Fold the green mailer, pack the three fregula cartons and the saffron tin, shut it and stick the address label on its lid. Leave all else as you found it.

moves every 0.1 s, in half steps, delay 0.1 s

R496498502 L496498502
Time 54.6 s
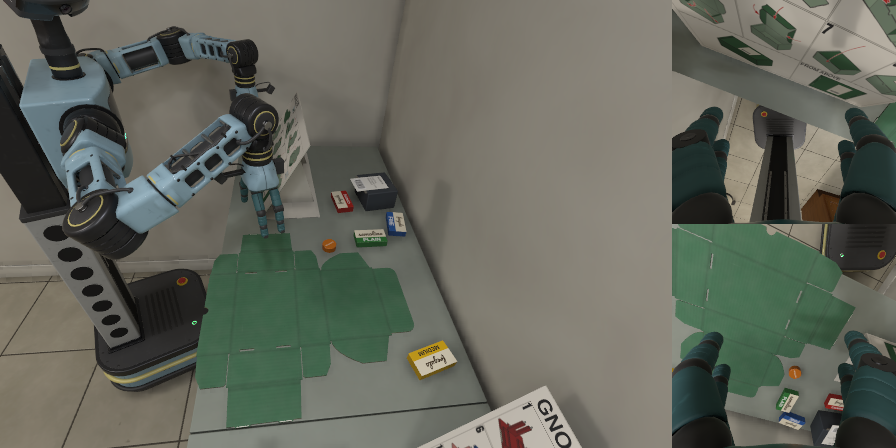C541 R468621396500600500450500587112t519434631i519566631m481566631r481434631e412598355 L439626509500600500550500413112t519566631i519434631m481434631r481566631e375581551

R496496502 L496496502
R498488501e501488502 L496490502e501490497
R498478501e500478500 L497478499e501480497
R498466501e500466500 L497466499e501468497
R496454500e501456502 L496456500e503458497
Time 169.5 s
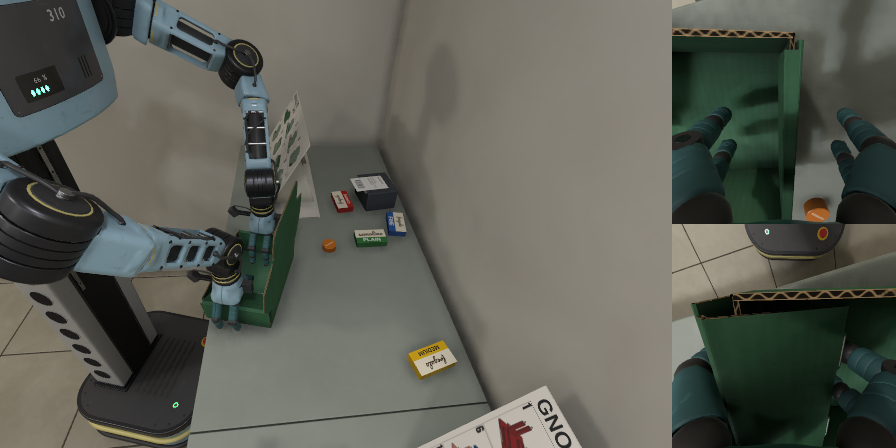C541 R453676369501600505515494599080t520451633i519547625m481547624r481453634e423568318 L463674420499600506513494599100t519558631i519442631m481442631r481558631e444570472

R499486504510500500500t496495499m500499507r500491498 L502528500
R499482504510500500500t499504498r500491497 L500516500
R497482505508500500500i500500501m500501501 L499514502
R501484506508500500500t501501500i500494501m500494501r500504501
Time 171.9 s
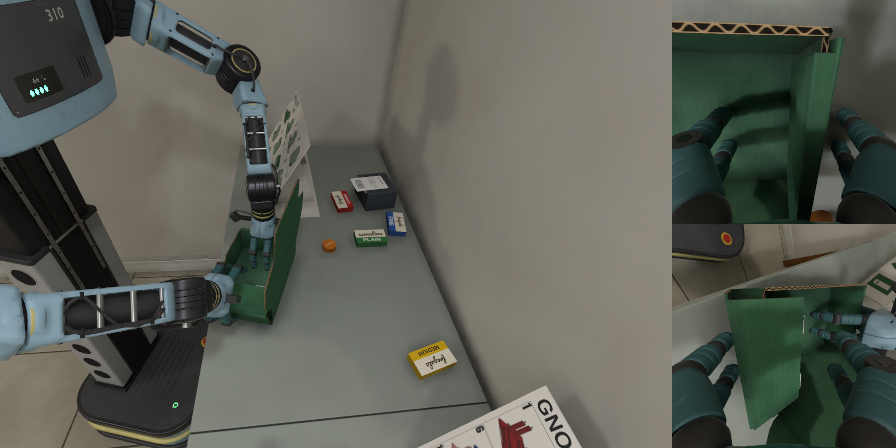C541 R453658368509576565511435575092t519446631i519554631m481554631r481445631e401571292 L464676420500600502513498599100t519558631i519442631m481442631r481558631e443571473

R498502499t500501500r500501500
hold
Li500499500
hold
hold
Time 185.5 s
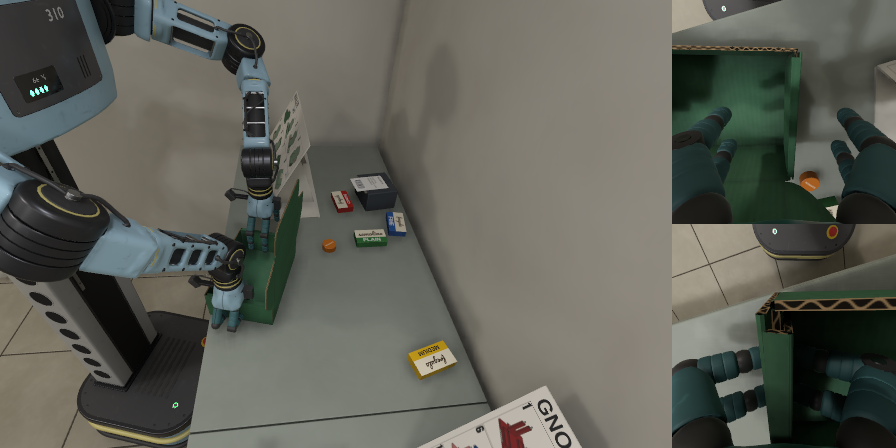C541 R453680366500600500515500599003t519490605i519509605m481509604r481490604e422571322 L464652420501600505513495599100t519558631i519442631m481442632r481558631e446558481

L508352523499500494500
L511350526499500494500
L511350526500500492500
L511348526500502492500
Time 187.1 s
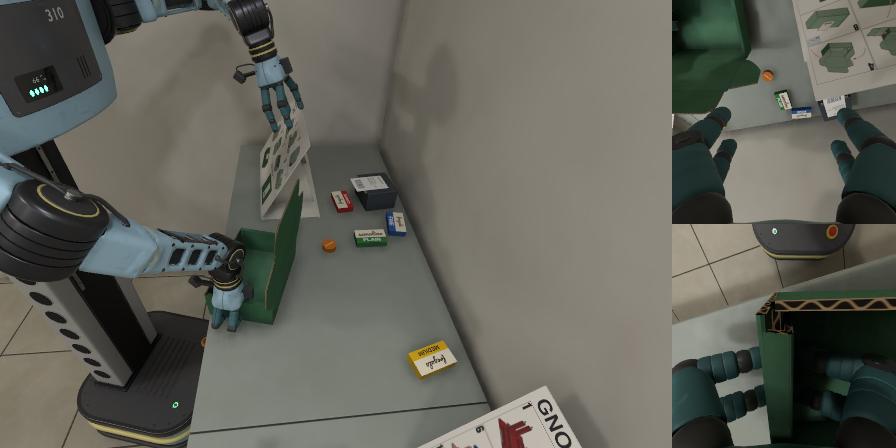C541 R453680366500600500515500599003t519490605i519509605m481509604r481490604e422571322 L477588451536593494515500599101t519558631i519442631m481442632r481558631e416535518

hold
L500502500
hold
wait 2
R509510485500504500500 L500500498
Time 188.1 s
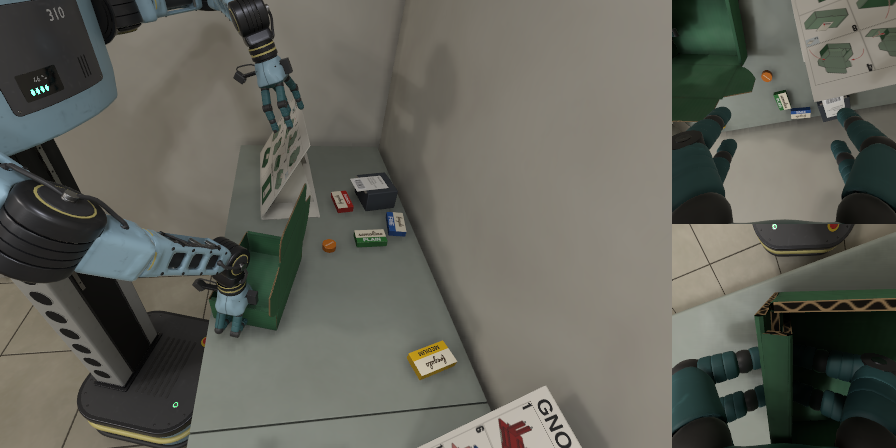C541 R458680360500600500522500598003t519490605i519509605m481509605r481490604e421571320 L477588451536593494515501599101t519558631i519442631m481442632r481558631e417535518

R542510428500524500500
R539508431500524500500t500508493i500487489m500487489r500514489
R535510440500520500500
R526510454500516500500
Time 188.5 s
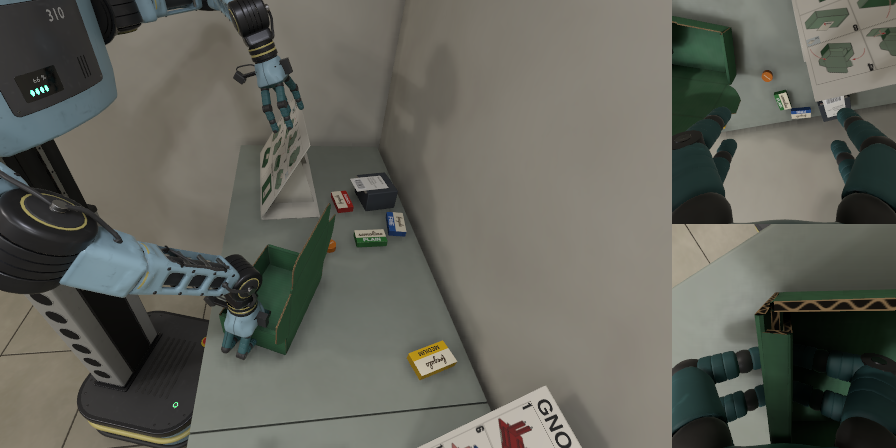C541 R466680349500600500535500594003t519490605i519508605m481509604r481491604e420572318 L477588451536593494515500599101t519558631i519442631m481442632r481558631e416535518

R518512465500512500500
R509516477
R502522485
R500528490
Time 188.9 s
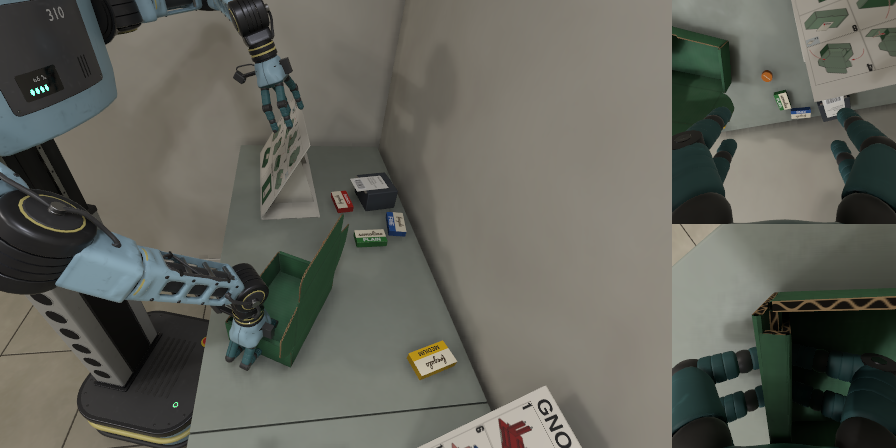C541 R468680346500600500540500592003t519490605i519508604m481509604r481491604e420573318 L477588451536593494515501599101t519558631i519442631m481442632r481558631e417535518

R498534490
Rt500507494i500489491m500488491r500512491
Rt500506495i500491494m500490494r500510494
Rt500504497i500494497m500493497r500507497
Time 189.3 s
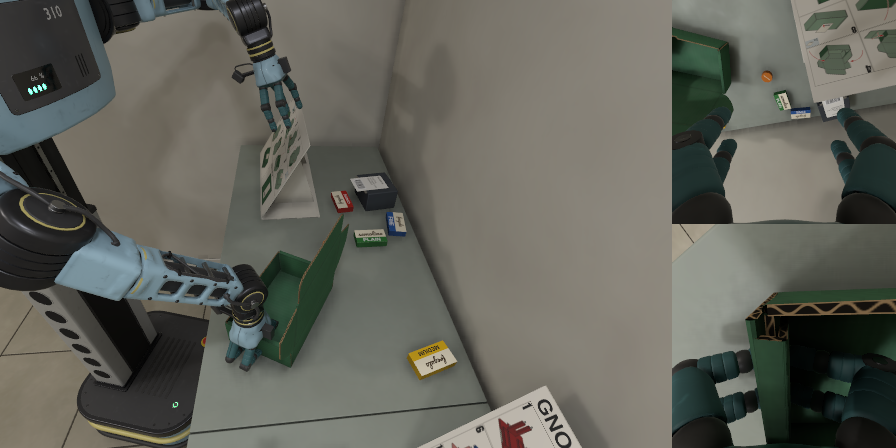C541 R468681346500600500540500592003t519490605i519508602m481509602r481491602e420574319 L476588451536593494515501599101t519558631i519442631m481442632r481558631e417535518

Rt500503498i500496499m500495499r500505499
Rt500501499i500498500m500498500r500502500
Rt500499500i500501501m500501501r500499501
Rt500498500i500502501m500502501r500498501
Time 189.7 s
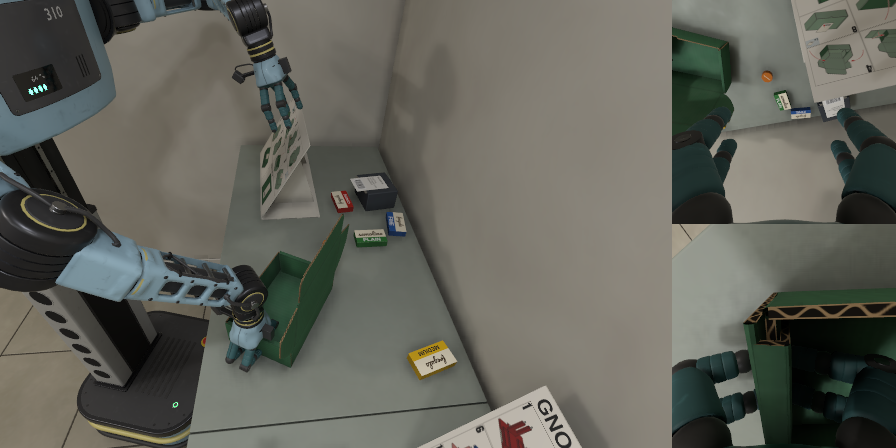C541 R468682346500600499540500592005t519488606i519509602m481510602r481490602e419575320 L477588451536593494515501599101t519558631i519442631m481442632r481558631e417535518

Rt500499500i500501501m500501501
Rt500498500i500502501m500502501r500498501
Rt500498499m500502500r500498500
Ri500502500m500502500r500498500
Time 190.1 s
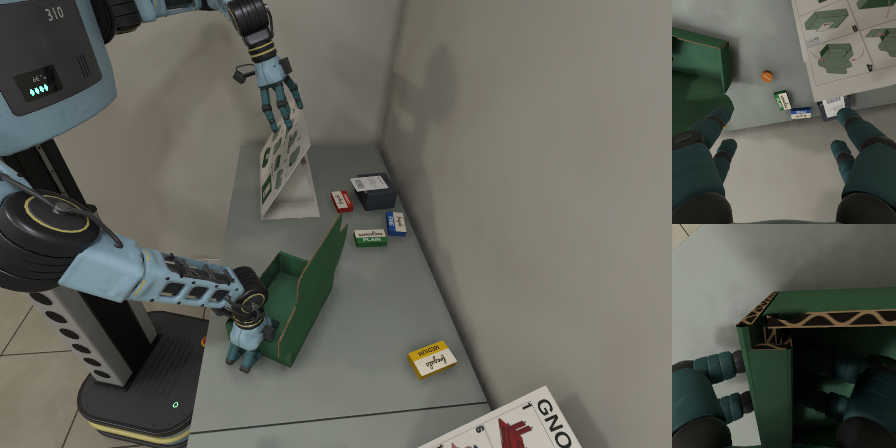C541 R469682346501600499540500592010t519486606i519511603m481513603r481487603e419575320 L477588451536593494515501599101t519558631i519442631m481442632r481558631e417535518

Rt500499499i500502500r500499499
Rr500501500
R497512495t500497500i500504502m500503501r500497501
R497474495t500496501i500506504m500505504r500495504e507474480
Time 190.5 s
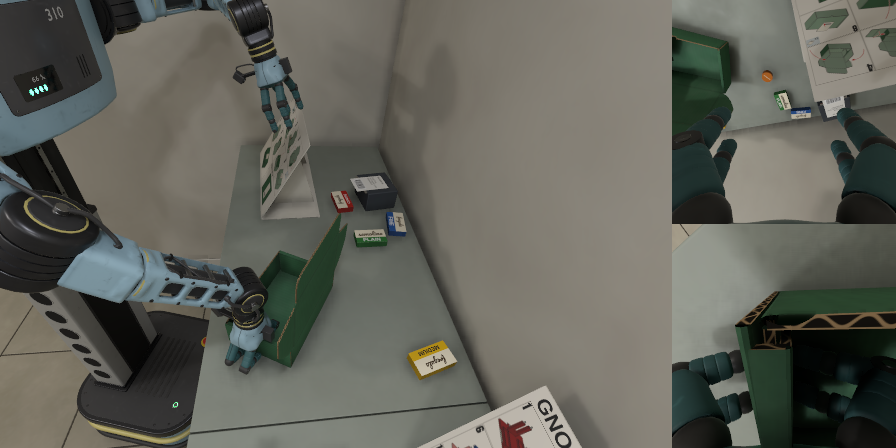C541 R468682345501600499540500592014t519484607i519514603m481514603r481487603e419575320 L477588451536593494515501599101t519558631i519442631m481442632r481558631e417535518

R497432495t500495502i500507505m500506505r500493505e513444452
R499396496m500506505r500494505e513422437
R496388501i500504503
R500412518t500499501r500497502
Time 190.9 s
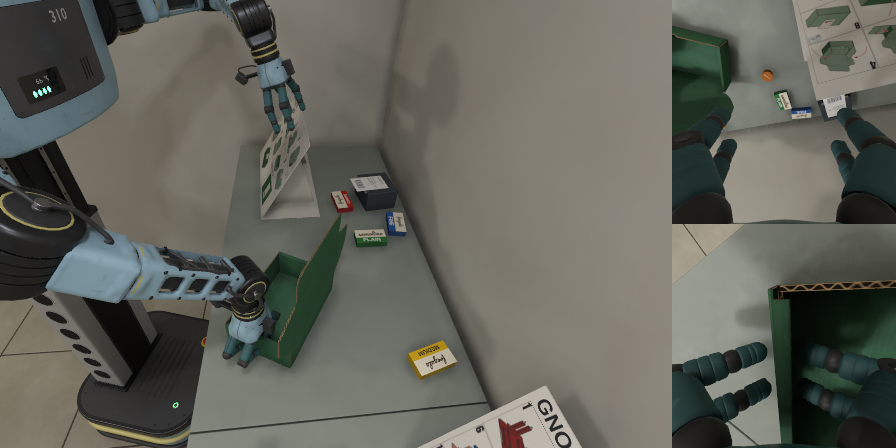C541 R469668345500600500540500592025t519479609i519520608m481520608r481480608e421563310 L478588450536593494515500599101t519558631i519442631m481442632r481558631e416535518

R506448532i500502501
R510482533
R510506522
R505522511
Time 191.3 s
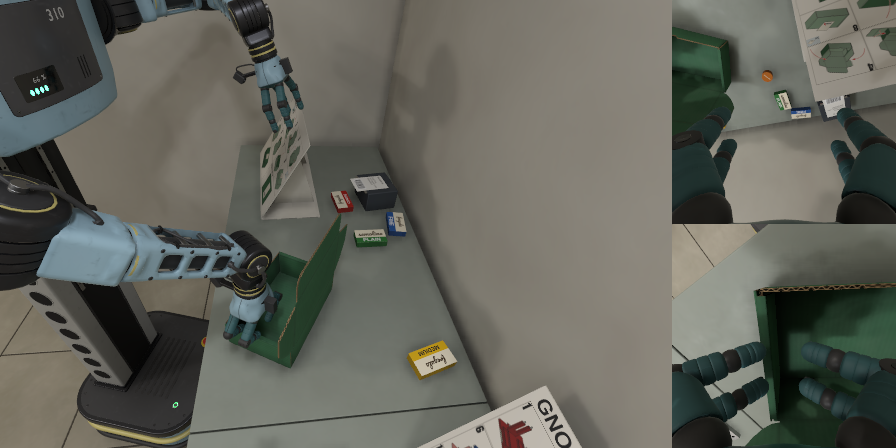C541 R471662350500600500540500592027t519478609i519522609m481521609r481478609e423561312 L477588451536593494515500599101t519558631i519442631m481442632r481558631e416535518

R499526504
R496524499t500499500
R496526499
R496526499t500497502r500498503
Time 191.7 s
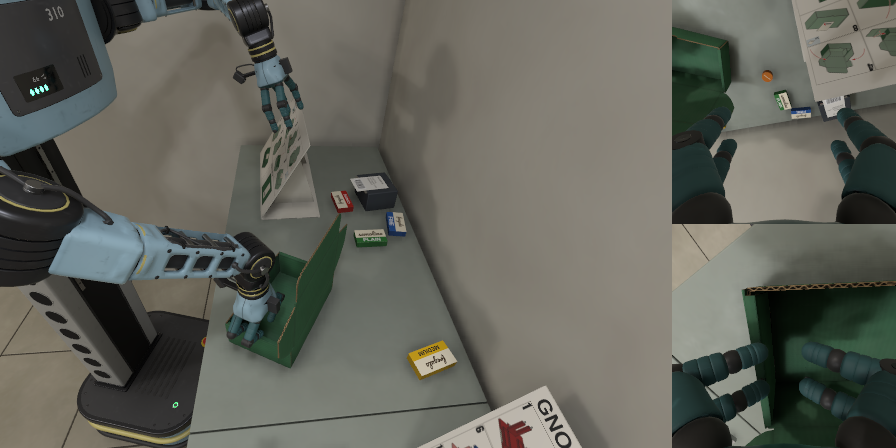C541 R471664350500600499540501592025t519480607i519522609m481521609r481479606e423563314 L477588451536593494515500599101t519558631i519442631m481442632r481558631e416535518

R496522499r500498504
R496510499t500496503r500498505
R496494499r500498505
R495474495t500496504r500498506
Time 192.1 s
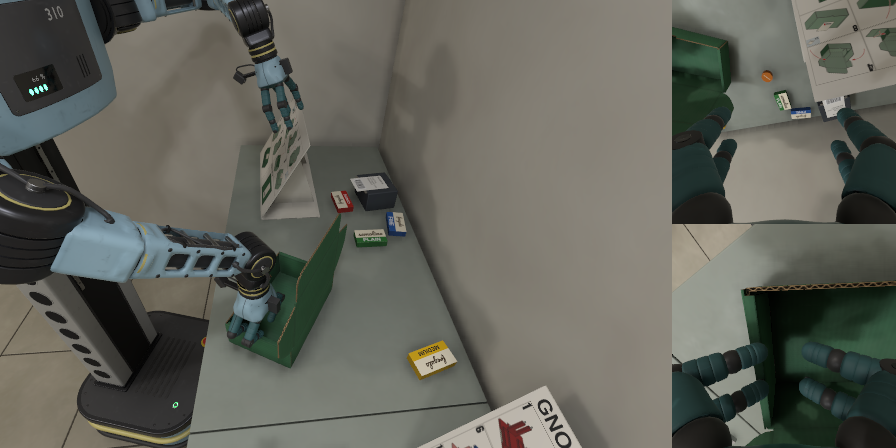C541 R471664350499600499540502592026t519479608i519522609m481521609r481479607e423563314 L477588451536593494515500599101t519558631i519442631m481442632r481558631e417535518

R497456495t500491504i500505502m500505502r500493506e500468475
R517440510t500494502r500494503e512466497
R536440530t500497500i500504502r500497500
R534458531t500501499
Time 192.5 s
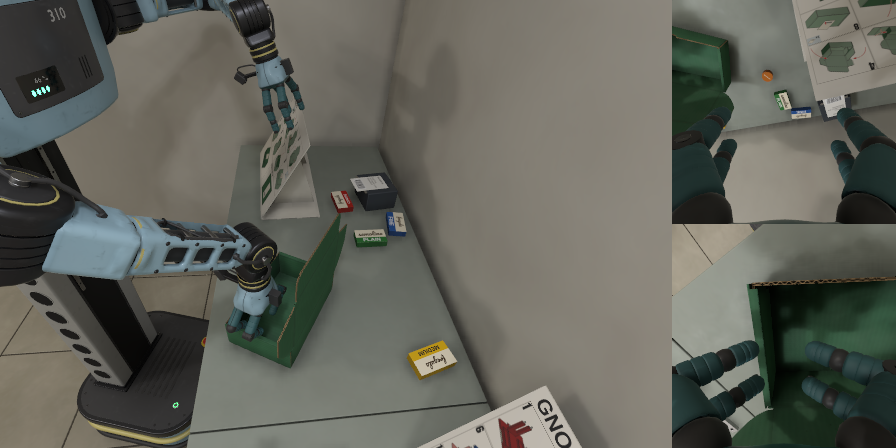C541 R474656352500600500540500592037t519473612i519526610m481525610r481473613e424558312 L477588450536593494515500599101t519558631i519442631m481442632r481558631e416535518

R522478521r500501498
hold
Rr500500499
hold
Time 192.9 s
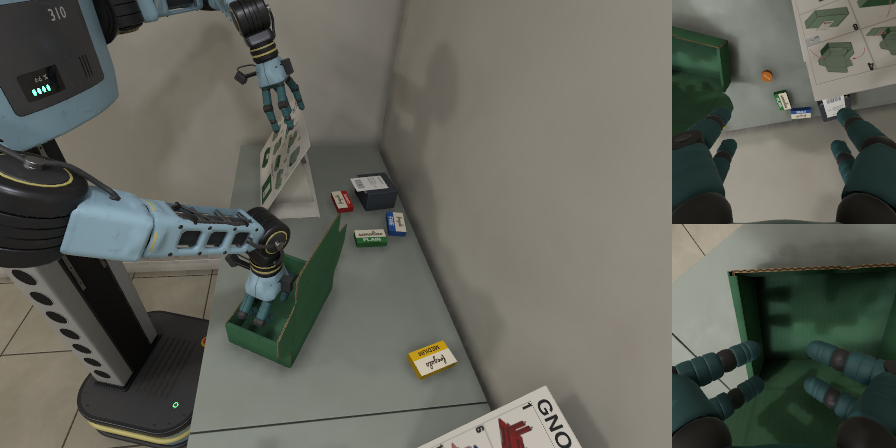C541 R477653355499600500540500592036t519474611i519526611m481526611r481474611e426557315 L478588451536593494515500599101t519558631i519442631m481442632r481558631e416535518

hold
hold
R496498499
hold
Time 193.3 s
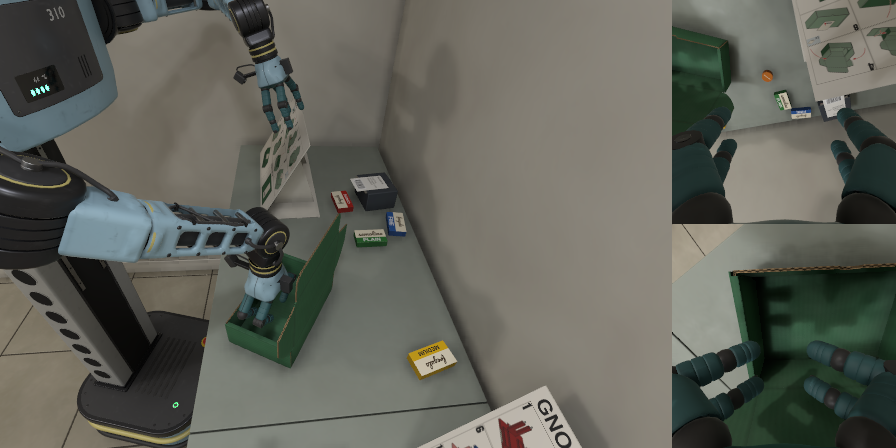C541 R477653355500600500540500592036t519474611i519526611m481526611r481474611e426557315 L477588451536593494515500599101t519558631i519442631m481442632r481558631e416535518

L496498499
hold
hold
hold
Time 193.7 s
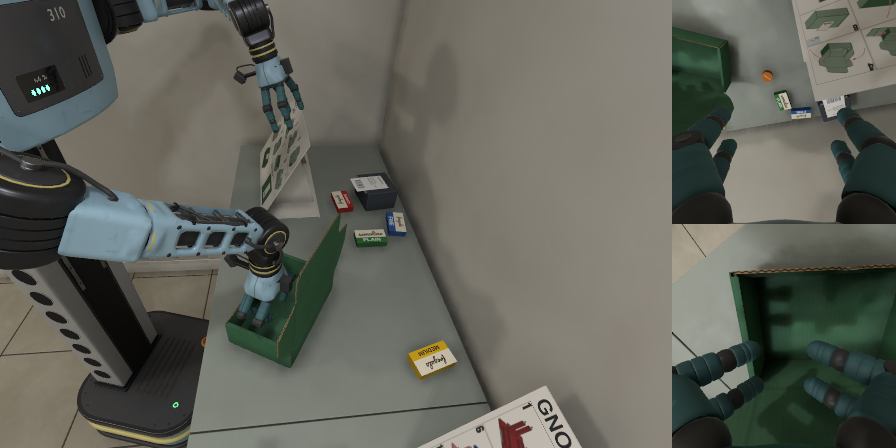C541 R476653355500600500540500592036t519474611i519526611m481526611r481474611e426557314 L477588451536593494515500599101t519558631i519442631m481442632r481558631e416535518

hold
Rt500498502i500502502m500502502r500498502
Rt500490512i500511512m500511512r500490512
Rt500477519i500525519m500525519r500475519
Rt500468517i500534518m500534518r500466518
Rt500473510i500529511m500530511r500470511
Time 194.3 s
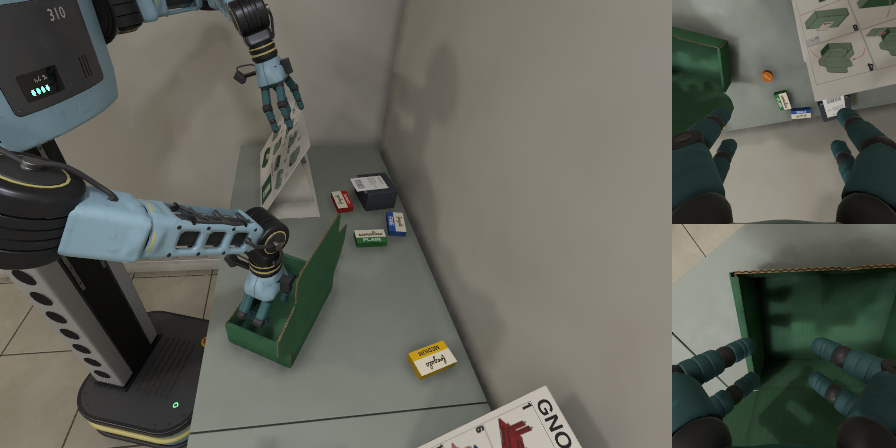C541 R476653355499600500540500592066t518458626i519541625m481540624r481460624e426557314 L477588451536593494515500599101t519558631i519442631m481442632r481558631e416535518

Ri500517504m500517504r500483504
Rt500492500i500509500m500509500r500491500
hold
hold
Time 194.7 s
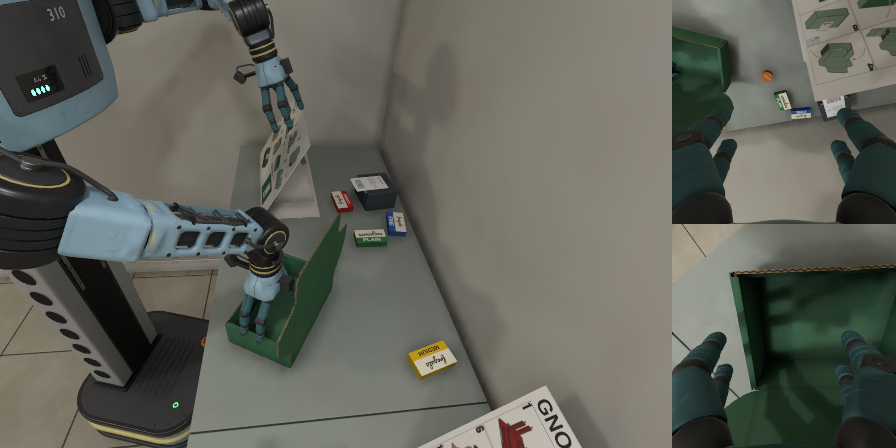C541 R476653355499600500540500592112t518435631i519565631m481565631r481435631e426557314 L477588451536593494515500599101t519558631i519442631m481442632r481558631e416535518

R491452488500498498500t500501500i500499500m500500501r500501500
R486406479497496495500t500501500i500499500m500499500r500501500
R483370471496494493500m500499500e484418436
R480362470498494492500e479416439
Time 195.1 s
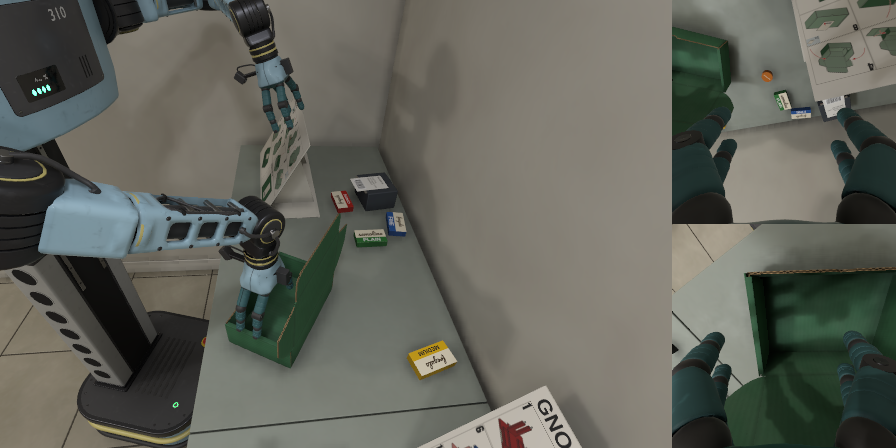C541 R475640352502600499538500593112t518436631i519564631m481564631r481436631e424549307 L477588451536593494515501599101t519558631i519442631m481442632r481558631e416535518

R480360470499496494500
R480360470497496495500
R480360470496494493500
R477366465496492493500
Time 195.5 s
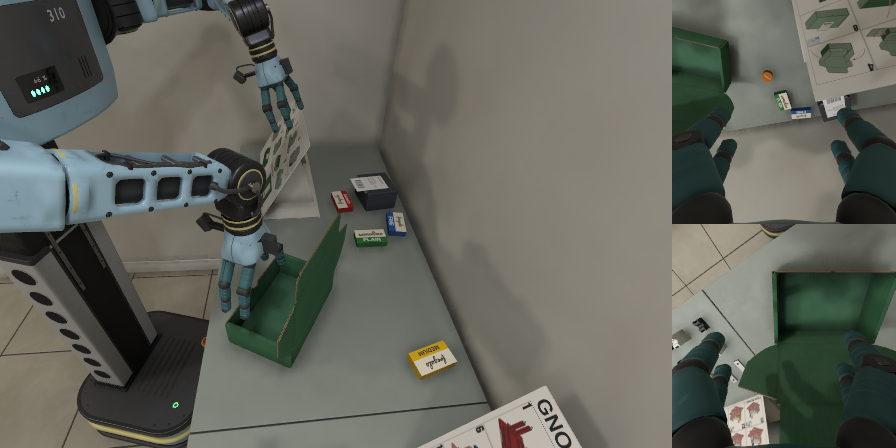C541 R472616347508600497535500594112t518436631i519564631m481564631r481436631e417536296 L477588451536593494515500599101t519558631i519442631m481442632r481558631e416535518

R467382448495490487500e439444445
R455404427491488482500
R444432405492484475500
R434450391491480471500
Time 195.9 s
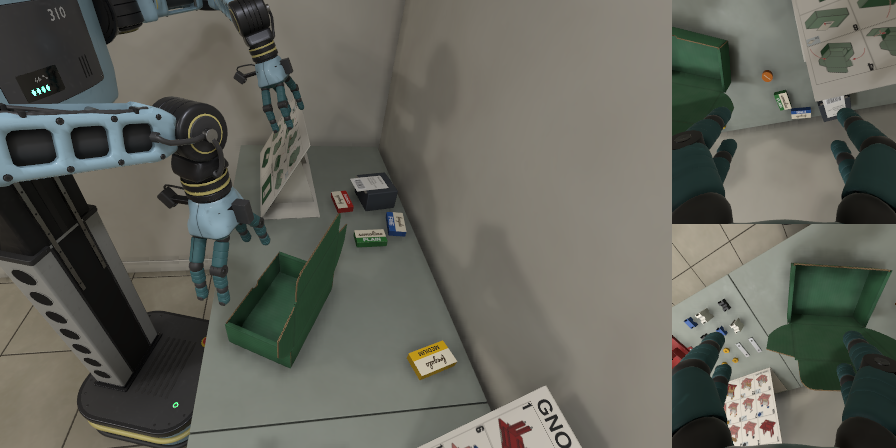C541 R466598336519598495528500596112t518436631i519564631m481564631r481436631e403528284 L477588451536593494515501599101t519558631i519442631m481442632r481558631e416535518

R432448389491480471500
R436438400491482473500
R457450434493488481500
R478474468
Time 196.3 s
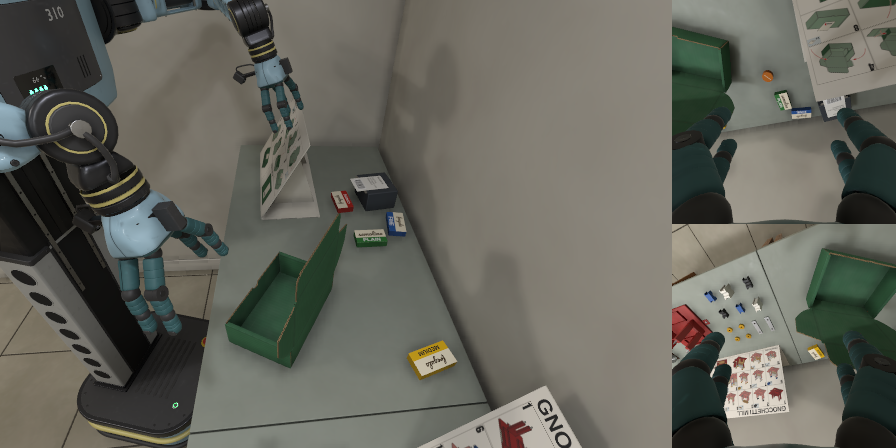C541 R456589318536593494517500598112t518436631i519564631m481564631r481436631e378532274 L477588450536593494515500599101t519558631i519442631m481442632r481558631e416535518

R496492491498498499500
hold
hold
hold
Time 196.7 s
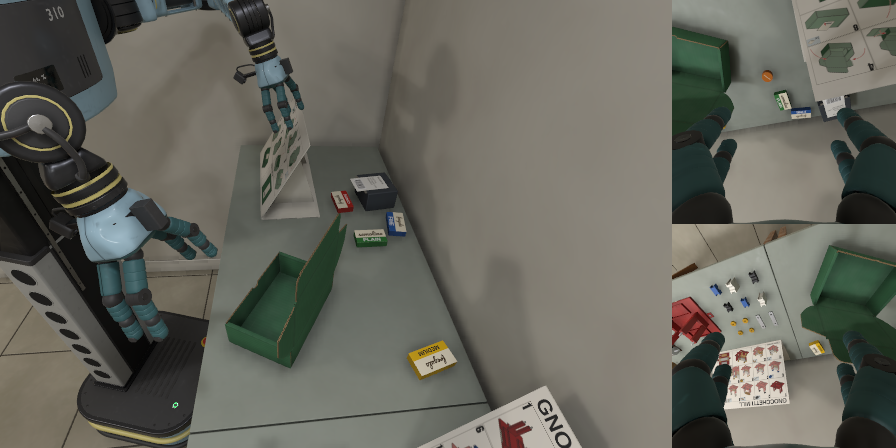C541 R456588317536593493516501599112t518436631i519564631m481564631r481436631e376532273 L477588451536593494515500599101t519558631i519442631m481442632r481558631e416535518

R494498499 B504500507
B512499519
B520499532
B527499544
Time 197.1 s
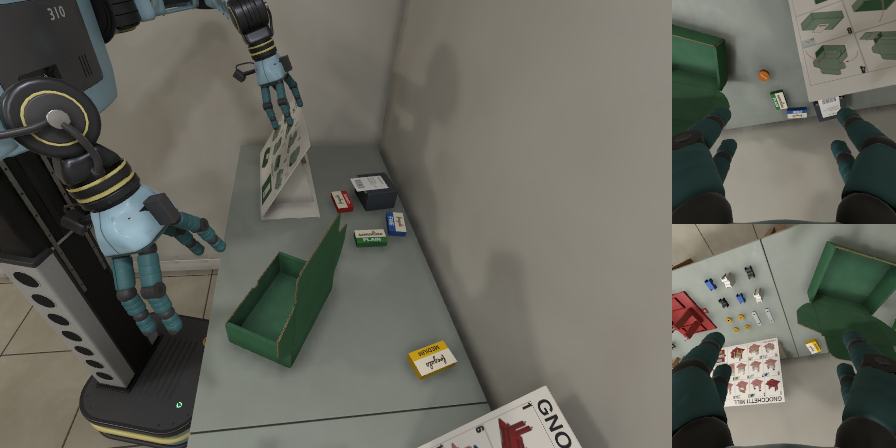C541 R463587321537593495511501599112t518436631i519564631m481564631r481436631e387532273 L478587456537593496510500600101t519558631i519442631m481442632r481558631e415535520

B534499555
B539499564
B542499569
B544499572
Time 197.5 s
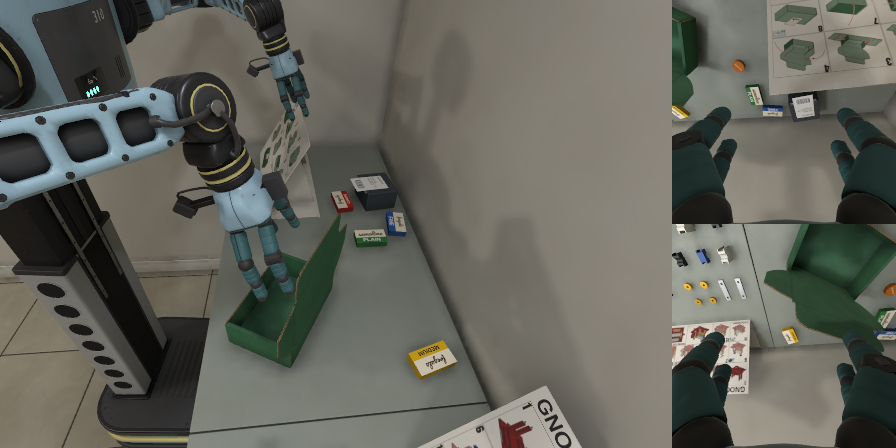C541 R494588340537593502492501600112t518436631i519564631m481564631r481436631e427532279 L483588475536593503491500600101t519558631i519442631m481442632r481558631e408535526

B545499574
B544499572
B541499567
B537499561
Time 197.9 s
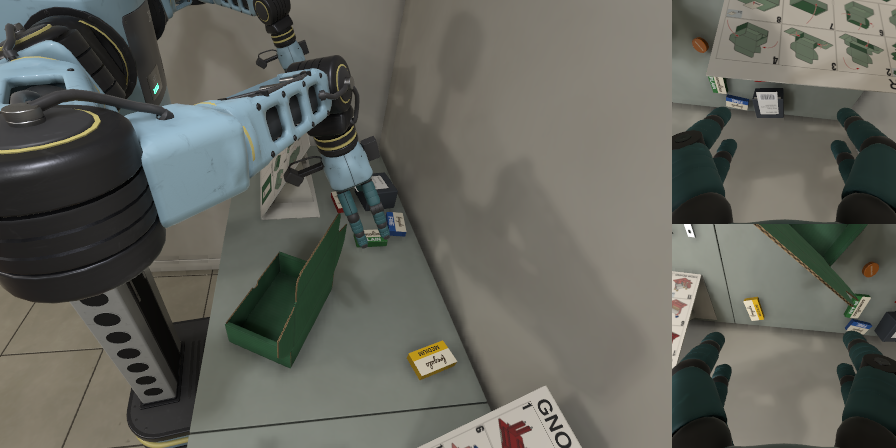C541 R524588369535593510471501596112t518436631i519564631m481564631r481436631e471532294 L484588498535593511469500595101t519558631i519442631m481442632r481558631e398535531

B532499552
B525499541
B517500528
B509500515
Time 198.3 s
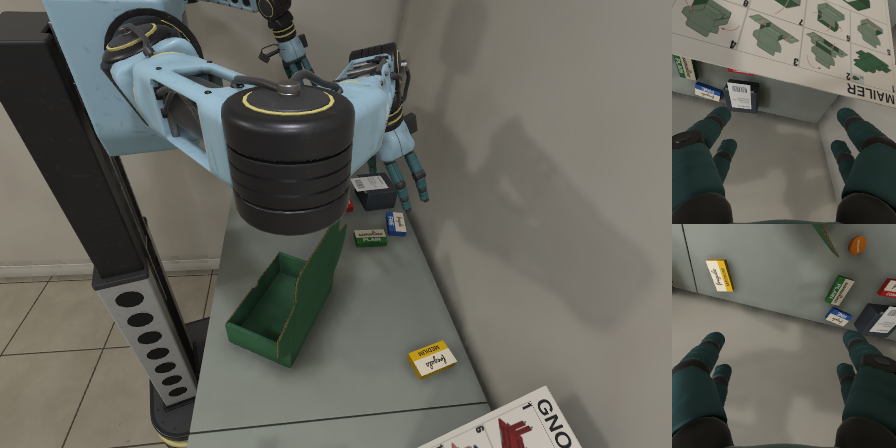C541 R538588389534593515459501591112t518436631i519564631m481564631r481436631e495532307 L481588512533593515457500590101t519558631i519442631m481442632r481558631e392535534

hold
hold
hold
hold
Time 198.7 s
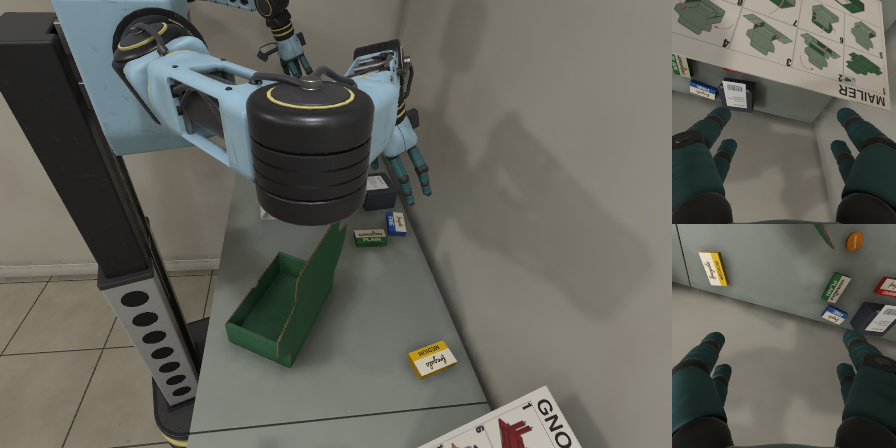C541 R537588390534593515458501591112t518436631i519564631m481564631r481436631e497532309 L480588512533593516456500590101t519558631i519442631m481442632r481558631e392535534

hold
hold
hold
hold
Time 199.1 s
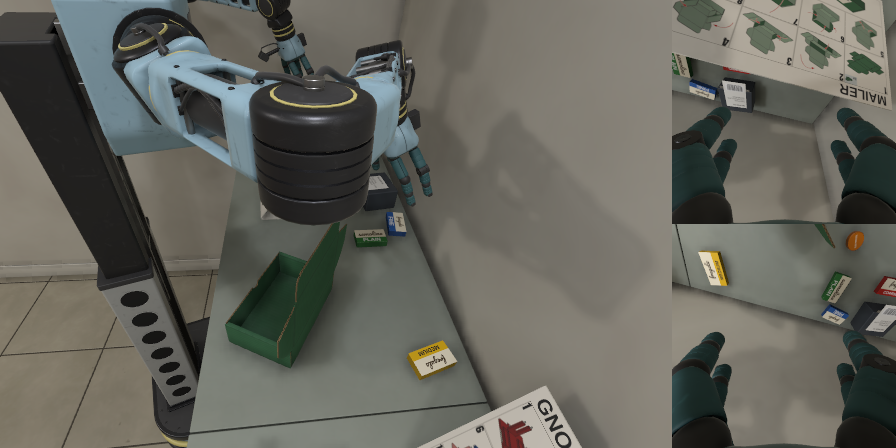C541 R538588390534593515458501591112t518436631i519564631m481564631r481436631e497532309 L481588512533593515456500590101t519558631i519442631m481442632r481558631e392535534

hold
hold
hold
hold
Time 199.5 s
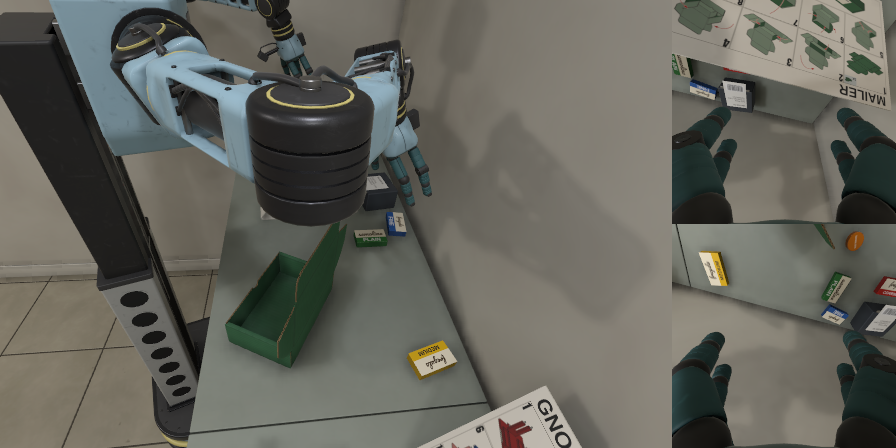C541 R538588390534593515458501591112t518436631i519564631m481564631r481436631e497532309 L480588512533593516456500590101t519558631i519442631m481442632r481558631e392535534

R515518471503528499500t500499500i500501500m500501500r500499500
R532538444506556500500t500498500i500502500m500502500r500498500
R542548422509576499500
R546546417509580499500
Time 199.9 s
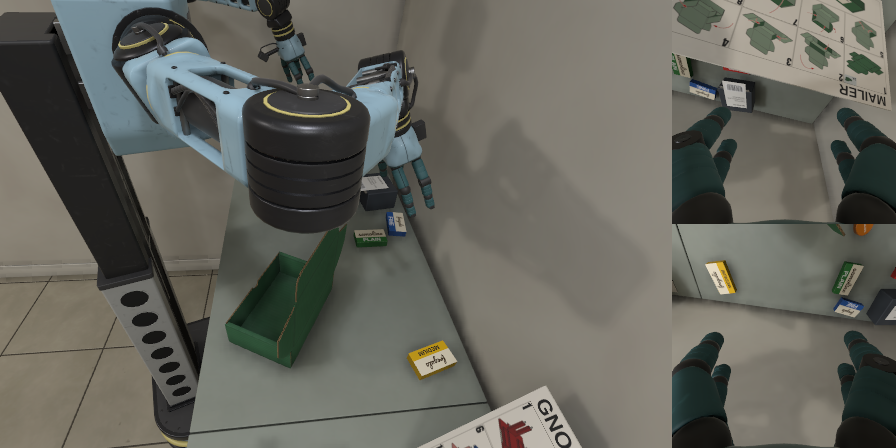C541 R543593383537593509483498598112t518434631i519566631m481566631r481434631e495534307 L480588512533593515456500590101t519558631i519442631m481442632r481558631e392535534

R548534418509582499500
R548520418508582501500
R548510418507584505500
R550510418504582508500
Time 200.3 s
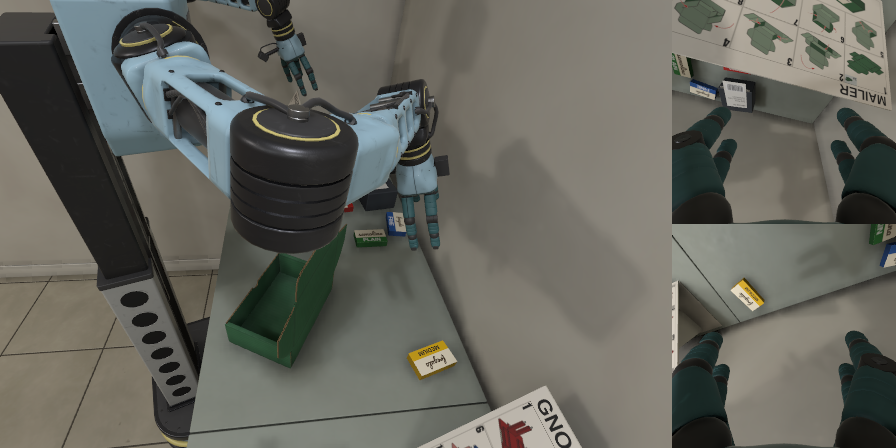C541 R552598368536593495532493594112t518434631i519566631m481566631r481433631e493536305 L481588512533593516456500590101t519558631i519442631m481442632r481558631e392535534

R546540423503576510500
R543576431502568511500e527502525
R534612442503556510500e532508529
R528632453504546508500e540512536
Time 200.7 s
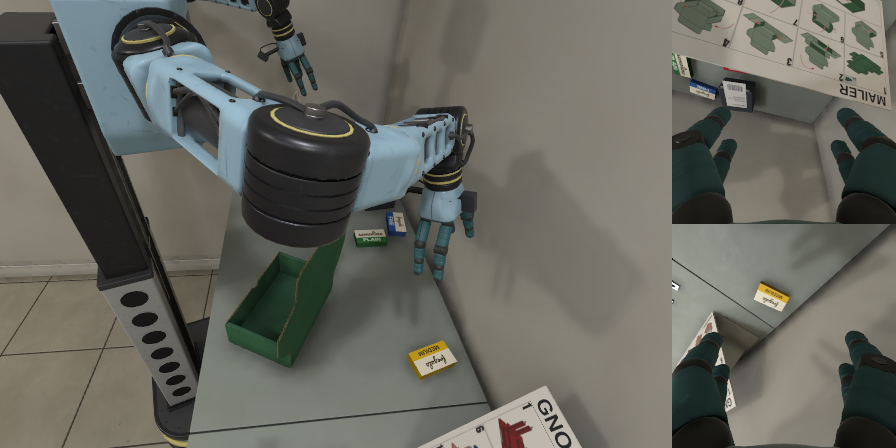C541 R559609355525596483569495572112t518434631i519566631m481566631r481434631e497537308 L481588512533593516456500590101t519558631i519442631m481442632r481558631e392535534

R521644461502538507500
R517646466502534505500
R517646466502532505500
R516646468502530505500
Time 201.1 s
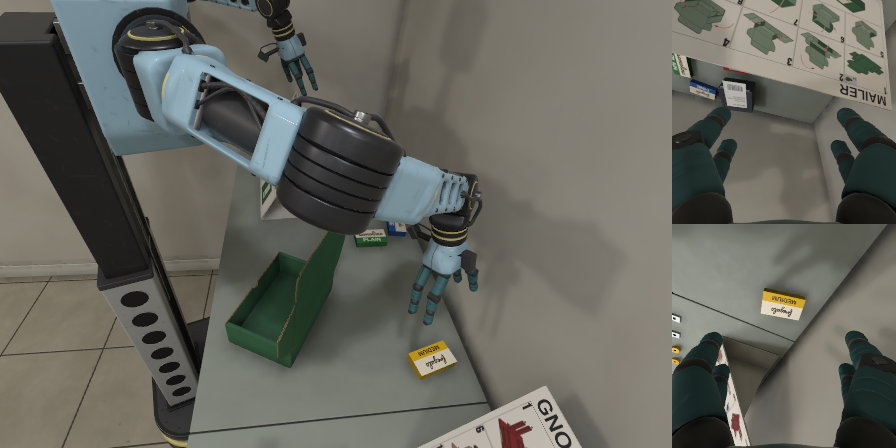C541 R563635348516597480584498554112t518434631i519566631m481566631r481434631e505542317 L481588512533593516456500590101t519558631i519442631m481442632r481558631e392535534

R518646468502530505500
R518644470503528503500e531580582
R510626480504520501500e521578576
R504600491
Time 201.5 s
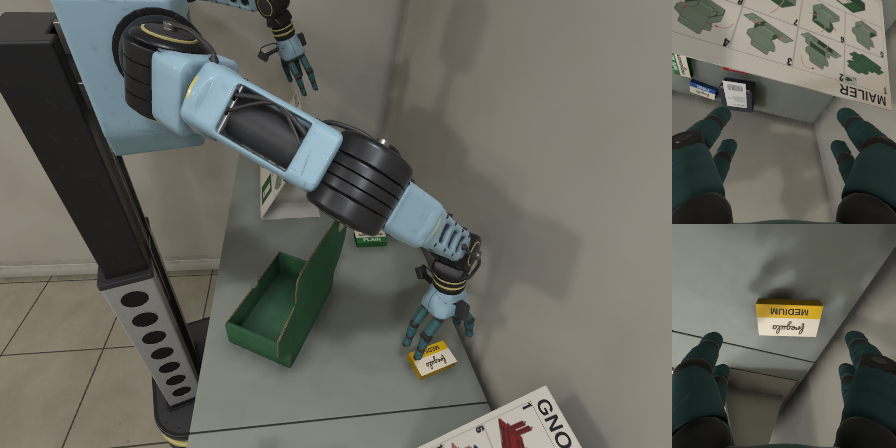C541 R566660343508597479592501539112t518434631i519566631m481566631r481434631e510555330 L481588512533593516456500590101t519558631i519442631m481442632r481558631e392535534

R498560499
R497528501
hold
hold
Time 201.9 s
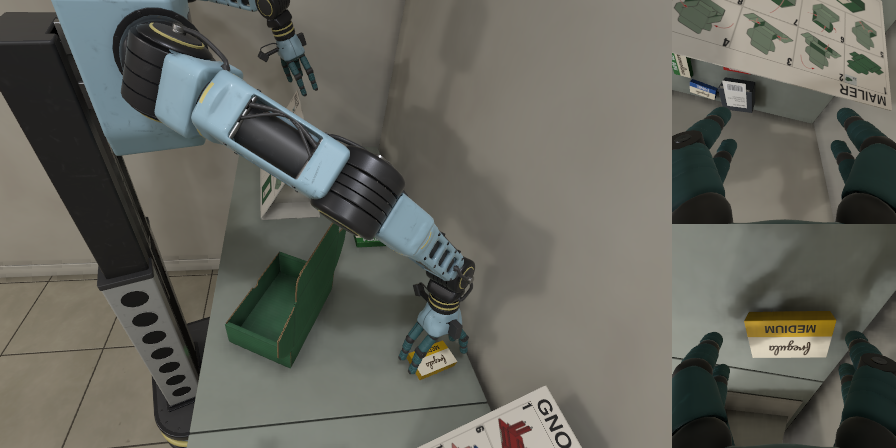C541 R567668343508597479593500538112t518434631i519566631m481566631r481434631e510560335 L480588512533593516456500590101t519558631i519442631m481442632r481558631e392535534

R497500501
hold
hold
R497498501
R497498503
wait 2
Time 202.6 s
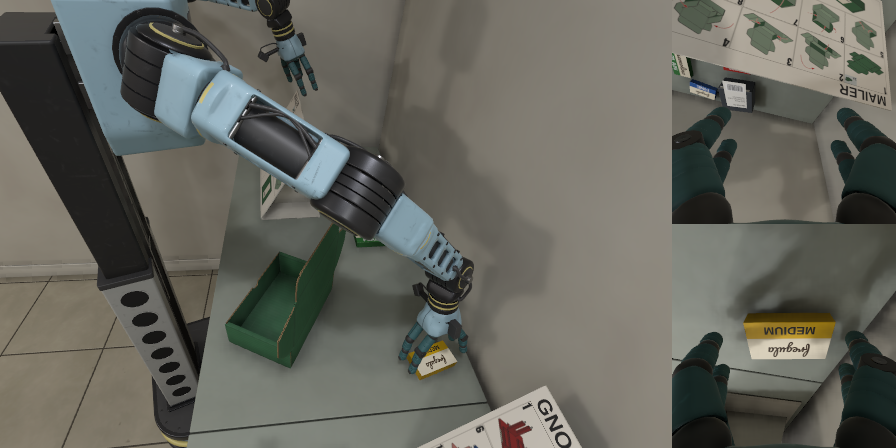C541 R567668343509597479592500538112t518434631i519566631m481566631r481434631e511560335 L481588512533593516456500590101t519558631i519442631m481442632r481558631e392535534

hold
R500506504
R503514510500502500500t500502500i500498500m500498500r500502500
R501522509t500505501i500493502m500493502r500507502
